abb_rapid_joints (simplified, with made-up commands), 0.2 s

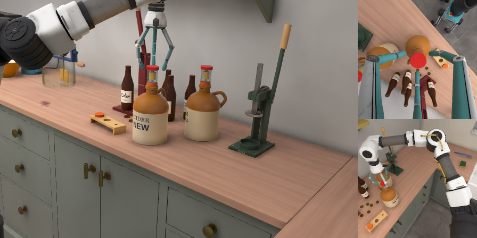R joints -42 130 38 80 -60 85 114, 552 -359 301, 0 0 -100, 16 99 0, 73, tips 0 -43 199, 37 22 200, -37 22 199. Torso joints 463. Camera -819 -858 598, 91 26 -33, 29 -95 7
MoveAbsJ [-41.5,130.0,37.9,80.4,-59.9,84.5,114.5], v10, fine, tool0;
g_MoveTo 73.3;
Set_thumb [0.0,-43.0,199.4];
Set_index [37.4,21.6,199.5];
Set_middle [-37.3,21.5,199.4];
Set_torso [463.2];

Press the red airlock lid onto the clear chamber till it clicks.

MoveAbsJ [-41.5,130.2,38.0,80.1,-59.7,84.8,114.4], v10, fine, tool0;
g_MoveTo 74.3;
Set_thumb [0.0,-43.5,199.0];
Set_index [37.8,21.7,199.6];
Set_middle [-37.1,21.4,199.5];
